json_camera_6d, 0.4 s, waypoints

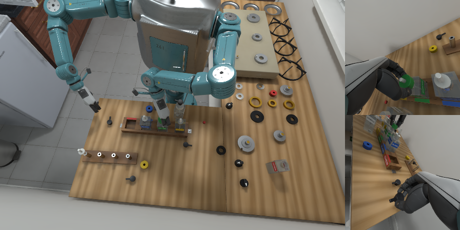R -419 -47 925, 0 43 90, 56 75 -35, 19, tips 14 31 124, 23 65 125, 6 64 125. L -48 19 823, 0 42 91, -48 -80 37, 31, tips 15 -24 124, 24 -71 125, 6 -69 125. Base. Camera 893, 1 -43 -90
{"right": {"position": [-0.419, -0.047, 0.925], "rotation": [0.825, -0.509, 0.245, 0.565, 0.747, -0.352], "gripper": 0.019, "thumb": [0.014, 0.031, 0.124], "index": [0.023, 0.065, 0.125], "middle": [0.006, 0.064, 0.125]}, "left": {"position": [-0.048, 0.019, 0.823], "rotation": [-0.878, 0.434, -0.201, -0.479, -0.796, 0.370], "gripper": 0.031, "thumb": [0.015, -0.024, 0.124], "index": [0.024, -0.071, 0.125], "middle": [0.006, -0.069, 0.125]}, "base": [0.000, 0.000, 0.000]}

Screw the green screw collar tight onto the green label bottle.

{"right": {"position": [-0.419, -0.047, 0.924], "rotation": [0.825, -0.509, 0.245, 0.565, 0.746, -0.352], "gripper": 0.004, "thumb": [0.016, 0.053, 0.116], "index": [0.022, 0.053, 0.122], "middle": [0.006, 0.054, 0.120]}, "left": {"position": [-0.048, 0.021, 0.826], "rotation": [-0.868, 0.450, -0.208, -0.496, -0.787, 0.366], "gripper": 0.016, "thumb": [0.017, -0.047, 0.117], "index": [0.022, -0.057, 0.122], "middle": [0.006, -0.059, 0.122]}, "base": [0.000, 0.000, 0.000]}
